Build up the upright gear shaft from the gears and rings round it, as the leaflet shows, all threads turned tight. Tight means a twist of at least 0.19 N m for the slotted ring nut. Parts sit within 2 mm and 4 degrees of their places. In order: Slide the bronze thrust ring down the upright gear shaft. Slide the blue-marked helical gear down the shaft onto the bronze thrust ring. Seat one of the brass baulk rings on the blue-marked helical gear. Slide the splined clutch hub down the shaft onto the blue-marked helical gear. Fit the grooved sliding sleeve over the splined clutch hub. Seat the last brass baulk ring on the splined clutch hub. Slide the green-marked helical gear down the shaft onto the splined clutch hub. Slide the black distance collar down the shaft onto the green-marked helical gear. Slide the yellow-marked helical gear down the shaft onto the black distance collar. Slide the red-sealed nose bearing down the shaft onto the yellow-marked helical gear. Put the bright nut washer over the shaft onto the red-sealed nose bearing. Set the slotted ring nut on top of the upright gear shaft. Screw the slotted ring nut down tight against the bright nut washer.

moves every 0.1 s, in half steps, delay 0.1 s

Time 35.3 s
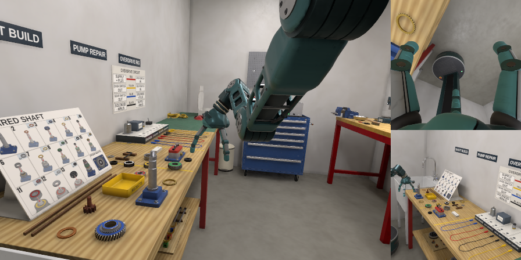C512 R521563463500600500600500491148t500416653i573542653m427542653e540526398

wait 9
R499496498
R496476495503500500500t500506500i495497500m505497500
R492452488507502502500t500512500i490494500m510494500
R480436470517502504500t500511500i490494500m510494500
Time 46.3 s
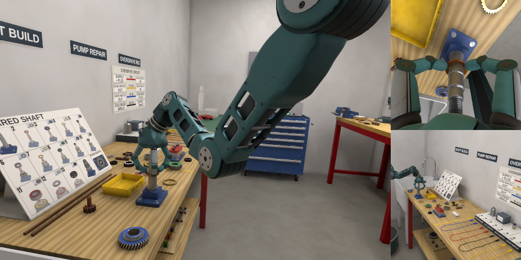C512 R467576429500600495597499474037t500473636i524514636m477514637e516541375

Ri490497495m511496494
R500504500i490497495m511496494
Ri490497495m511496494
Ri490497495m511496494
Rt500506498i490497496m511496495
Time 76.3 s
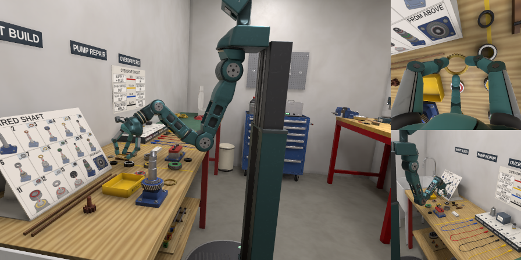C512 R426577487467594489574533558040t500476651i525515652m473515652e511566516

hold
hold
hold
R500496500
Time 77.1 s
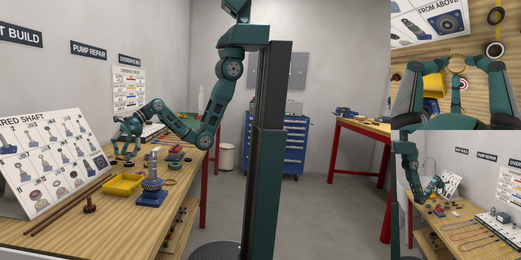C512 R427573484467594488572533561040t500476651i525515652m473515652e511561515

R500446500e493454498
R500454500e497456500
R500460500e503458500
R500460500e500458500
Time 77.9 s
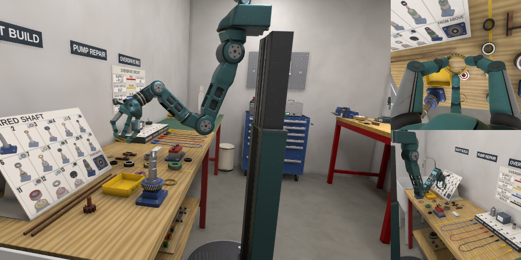C512 R427556484467594488572533561040t500476651i525515652m473515652e511545515

hold
hold
hold
R509486489501498502500
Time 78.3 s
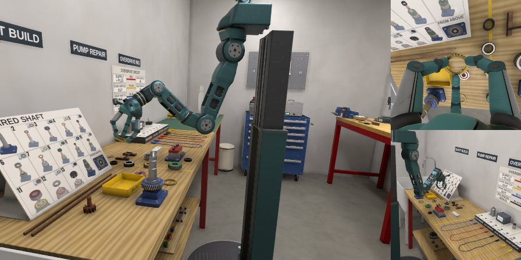C512 R427557484467594488572533561040t500476651i525515652m473515652e511546515

R519472476503494500500
R536466450503488500500
R551468430503484500500
R561476418502480499500
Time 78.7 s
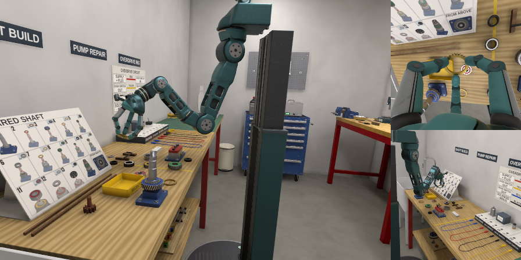C512 R432552477467594488569532565040t500476651i525515652m473515652e511545513

R563480414499476496500
R562484415498476494500
R560488417499476490500
R556492420507478483500
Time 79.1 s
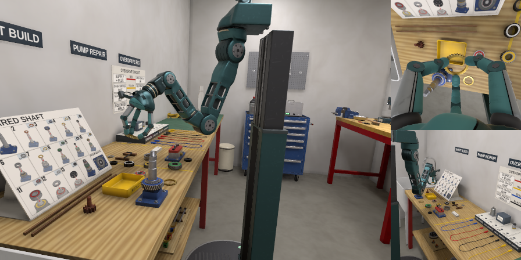C512 R447548457473595483557530577040t500476651i525515652m473515652e512544506

R552492423513478478500
R549492426517480477500
R549494428519482476500
R549498428519482479500
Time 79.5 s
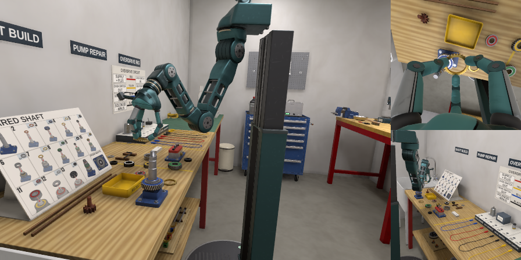C512 R458546442490599492548512587040t500476651i525515652m473515652e506539493

R549500431517482483500
R541506443512486490500
R530510461506492495500
R514508480500496497500
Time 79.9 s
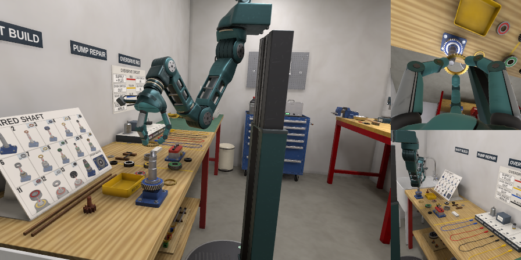C512 R466547431499600501540500591040t500476651i525515652m473515652e505534485

R505502493
hold
hold
R497520500
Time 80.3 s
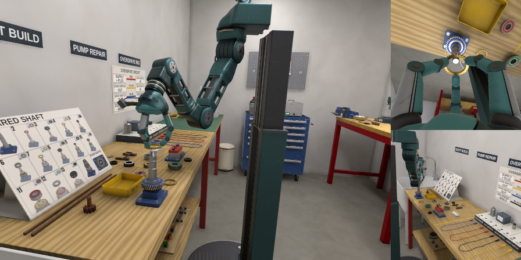C512 R467548429500600500539500592040t500476651i525515652m473515652e506534483

R497542500
R497564500
R498572501
R500572503
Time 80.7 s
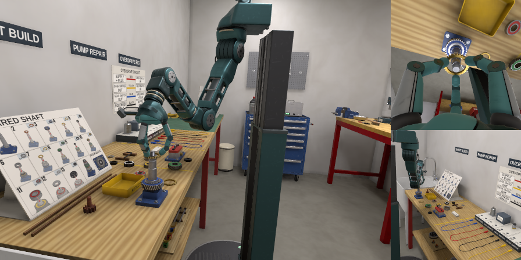C512 R467560429500600500539500592040t500476651i525515652m473515652e509538488

R501568502
R500558500
R500550500
R500538500
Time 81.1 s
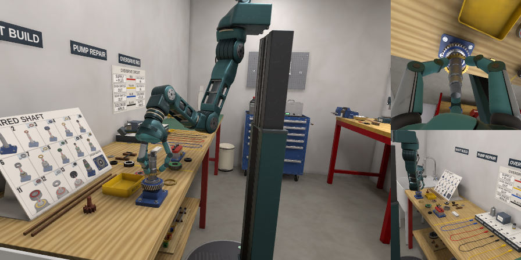C512 R467572429500600500539500592040t500476651i525515652m473515652e512541492

R500528500
R500514500
hold
hold
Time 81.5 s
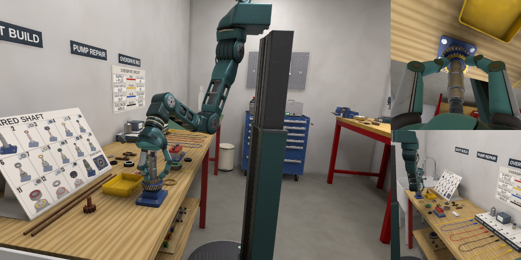C512 R467576429500600500539500592040t500476651i525515652m473515652e513541493

hold
Rt500506498i490494496m511494496
R500498500t500500499i496497498m505497498
Rt500493501i502501500m499500500
Rt500491502i504503501m497502501
Rt500491501i506503501
Rt500496501i504502501
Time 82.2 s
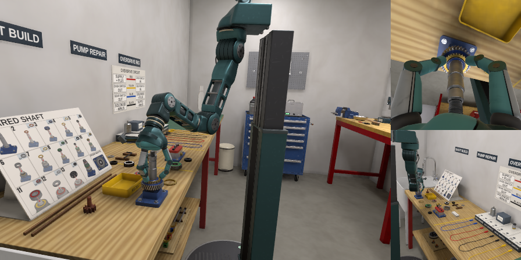C512 R467576429500600500539500592049t500467653i528516652m471517653e513541493

R500496500t500498500m498501500
R500478500t500494500i506503500m494503500
R500454500t500488500i510506500m490506500
R500426500t500486500i512507500m488507500
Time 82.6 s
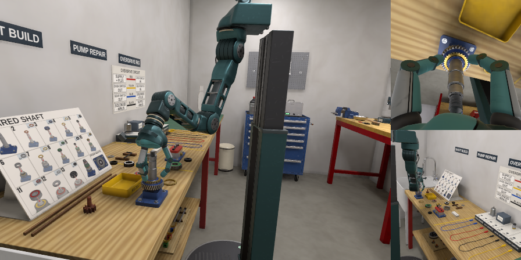C512 R467571429500600500539500592062t500460653i534520653m466520653e513541492

R500406503
R499398511495498504500
R498404528491498508500
R495428555483496514500
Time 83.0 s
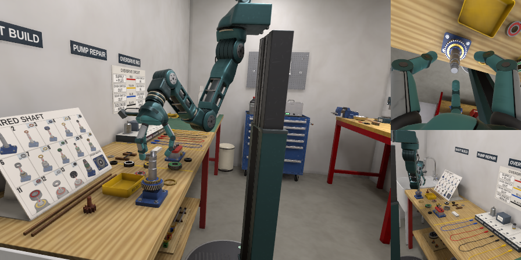C512 R467554431498600497539503592081t500451653i542524653m458524653e509538488

R492454576480496520500
R486482591480498523500
R481500598484498524500
R476518600491496521500
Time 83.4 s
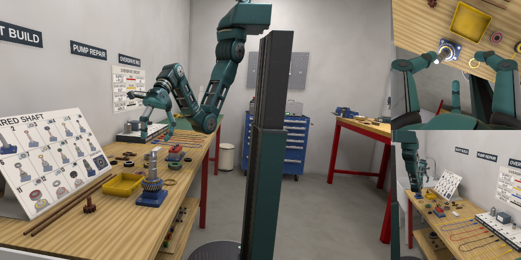C512 R463546449482597482534523591081t500451653i542524653m458525653e513544502

R470526600499496517500
R465534597505498512500
R462538596508498506500
R461542592510498505500
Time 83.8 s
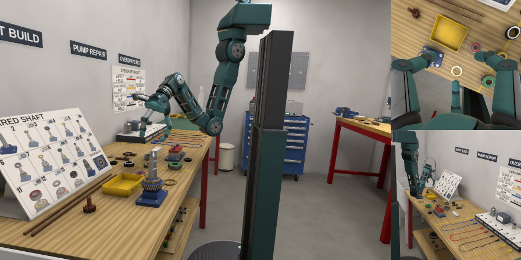C512 R457551467473595482530526592081t500451653i542524653m458525653e519548512

R456544590512498505500
R455546586512498505500
R453546586514498504500
R450548583514498501500
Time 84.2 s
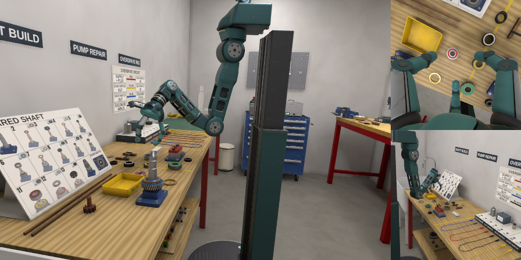C512 R448560485471595488528520594082t500451653i542524653m458525653e522549518

R446550581513498500500
R445552574510498499500
R447550567
R459542551503500500500
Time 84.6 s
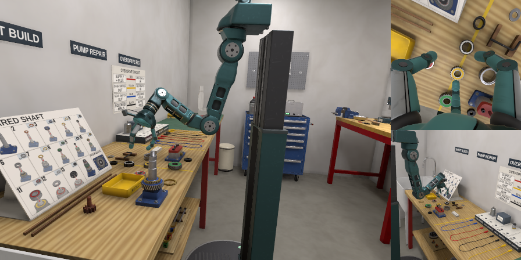C512 R437571501471596495526513596082t500451653i542524653m458525653e518548521

R472532535503500500500
R486518515
hold
hold
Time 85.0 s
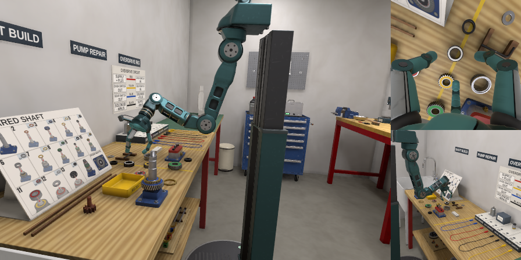C512 R432577508471596496526512596082t500451653i542524653m458525653e515547523

hold
hold
hold
R492512499502500490500t500505500i496497500m504497500
R482526497503500479500
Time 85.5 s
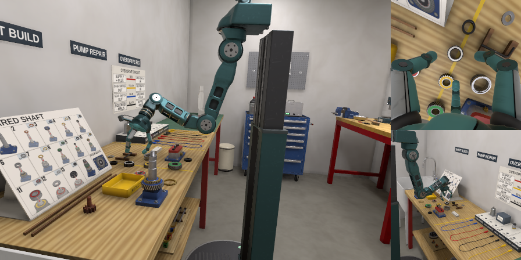C512 R432577508473596497526510596080t500451653i542524653m458524653e513547523

R474538494502500472500t500505500
R475546495504500468500t500505500i496497500m505497500
R479546497504500470500t500505500i496497500m505497500
R487544498503500476500t500505500i496497500m505497500
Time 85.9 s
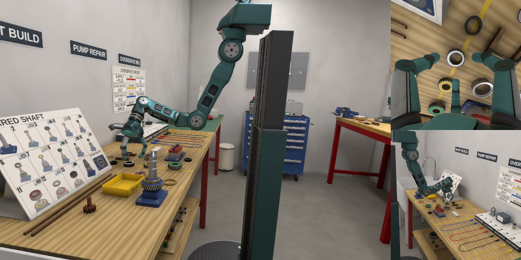C512 R427586507494600499528502596067t500458653i537521653m464521653e500542523

R496540498t500506500i495497500m505497500
R500532500500500497500t500506500i495497500m505497500
R501520502500500500500t500506500i495497500m505497500
Rt500506500i495497500m505497500
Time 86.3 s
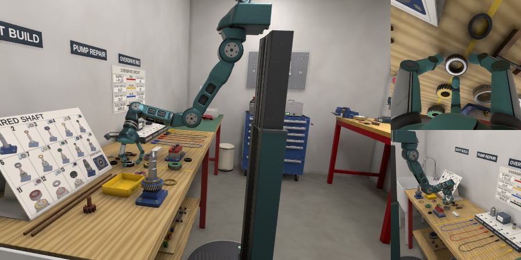C512 R427593506500600500528500596056t500465653i532518653m469518653e497540522

Rt500506500i495497500m505497500
Rt500506500i495497500m505497500
Rt500501500i495497500m505497500
Rt500505498i495497498m506497498
Rt500513495i485491493m516491493
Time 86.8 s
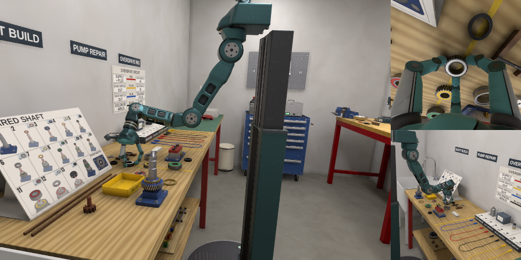C512 R427593507500600500528500596045t500470653i527515653m473515653e497540522

Rt500521491i476486487m525486486
Rt500523490i473484486m528484485
Ri474485486m527484485
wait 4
R499498498
hold
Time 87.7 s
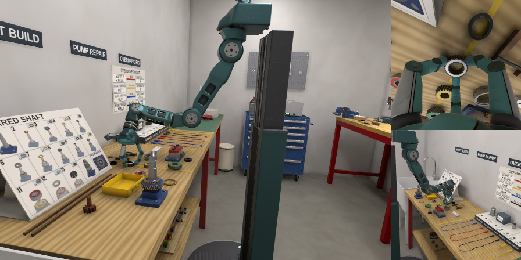C512 R427593507500600500528500596041t500472652i525515652m475515652e497540522

hold
hold
R503484495
R510468487500500503500
R518454472498500510500
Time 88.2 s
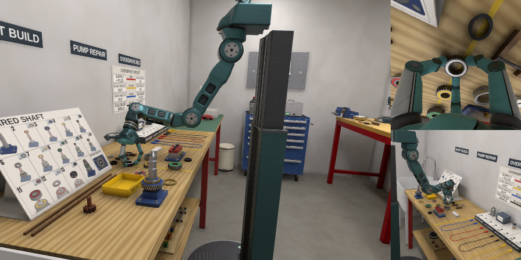C512 R427592506500600500528500596041t500472652i525515652m475515652e497540522

R526444457496500517500
R532438446494500524500
R537438439491500529500
R539440435488500529500
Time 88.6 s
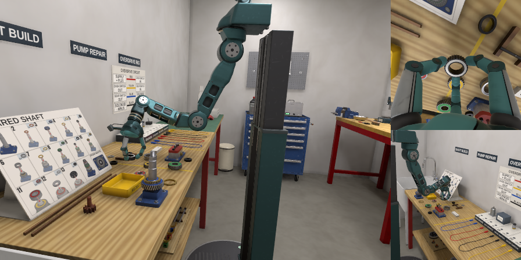C512 R432580497486599497527507596041t500472652i525515652m475515652e509545519

R539442429485498526500
R541442425486498517500
R543444421488498508500
R542444417490500501500
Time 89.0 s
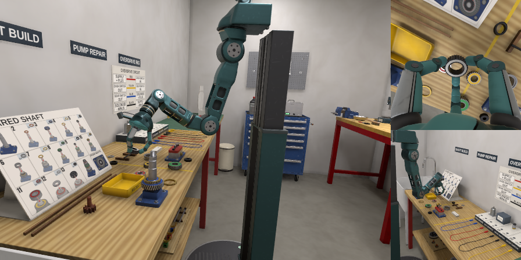C512 R440568481470595488525520595041t500472652i525515652m475515652e518548517

R543448415492500497500
R545450414493498495500
R545454414493498492500
R545458411500498484500
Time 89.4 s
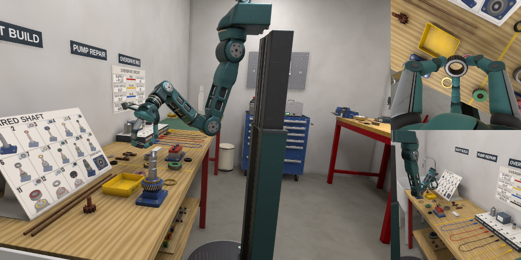C512 R449557464472595483524524594041t500472652i525515652m475515652e516547511

R543462412507498478500
R541466412515498474500
R539472416517498474500
R540478415519498476500
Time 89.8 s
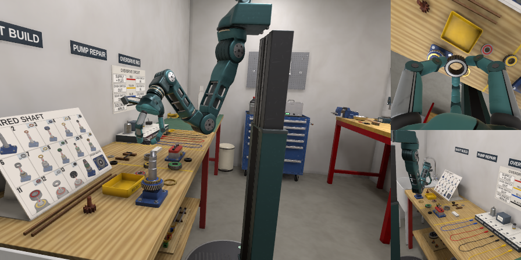C512 R458551448485598487526516595041t500472652i525515652m475515652e509542501

R541484419517498480500
R535494436511498488500
R523502456506500495500
R512504477502500499500
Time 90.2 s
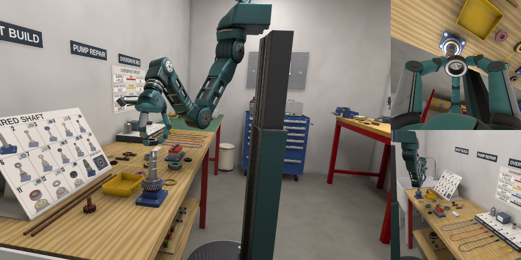C512 R466547432499600499526501597041t500472652i525515652m475515652e504534485

hold
hold
hold
hold
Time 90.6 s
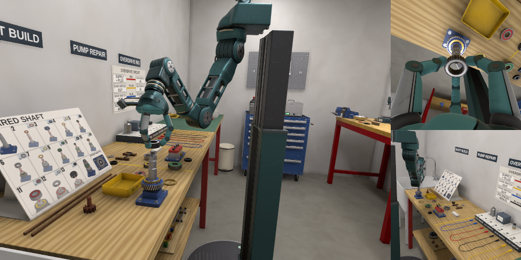C512 R468548429500600500526500597041t500472652i525515652m475515652e505534484

R501518502
R501534502
R500544503
R498544501
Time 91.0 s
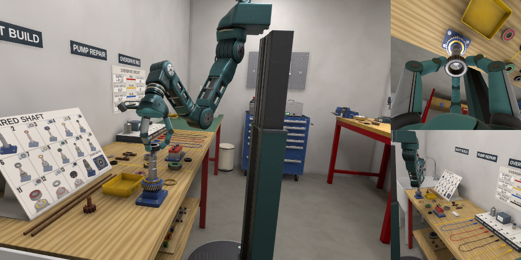C512 R468553429500600500526500597041t500472652i525515652m475515652e507536486

R500542500
R500538500
R500534500
R501536502
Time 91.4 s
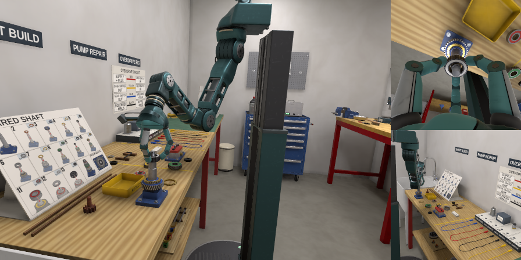C512 R468560429500600500526500597041t500472652i525515652m475515652e509538488

R501536502
R500536500
R500536500
R500538500
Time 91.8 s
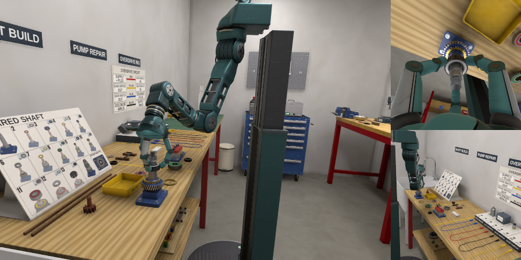C512 R468569429500600500526500597041t500472652i525515652m475515652e511540492

R500532500
R500526500
R500512500
hold
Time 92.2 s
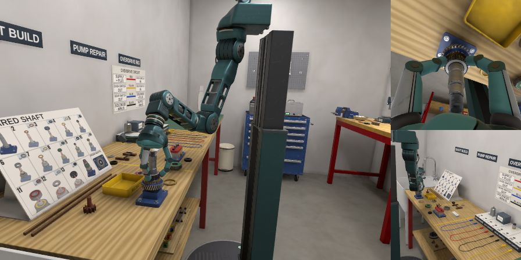C512 R468575429500600500526500597041t500472652i525515652m475515652e512541493

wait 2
Rt500511496i486491494m514491494
R500498500t500499500i499500500m501500500
Ri501500500m499500500
Rt500499500i501501500m499501500
Rt500499500i501501500m499501500
Rt500498500i502501500m498501500
